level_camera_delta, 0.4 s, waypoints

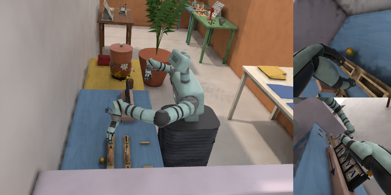R 89 988 1731, -13 85 -52, -21 -53 -82, 0, tips 54 80 67, 19 68 88, 4 71 93. L -127 1004 1036, 0 100 0, 22 1 98, 44, tips 12 -11 104, 18 -68 105, 3 -67 105. Base. Camera 1113, 5 55 83, 100 -9 0

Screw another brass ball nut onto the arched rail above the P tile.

R500502500500500500500t501500500i500500500m500500500 L459517444501480499501t500500500i500500500m500500500 B500500500
